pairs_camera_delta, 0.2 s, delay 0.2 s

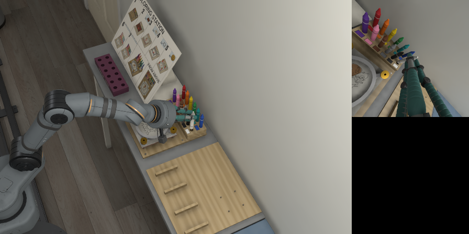R 55 -3 1625, 65 4 76, 55 -72 -43, 17. Base. Camera 2295, 4 -59 -81

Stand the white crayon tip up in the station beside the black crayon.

position x=+1 y=+5 z=+4 grip=-6
